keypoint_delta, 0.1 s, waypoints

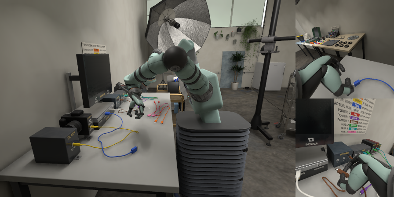R -135 299 1133, -51 80 -32, -52 1 86, 0, tips 15 29 90, 16 46 92, 5 38 52. L -73 281 665, -32 87 -38, -76 0 65, 13, tips 14 -22 90, 14 -57 92, 5 -37 62. Base. Camera 423, -1 27 96, 100 2 0

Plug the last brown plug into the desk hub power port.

R498503521486501524495501519t503522485i505480483m500500500 L500500499495501505502501498t500501500i500500500m500500500 B501501500
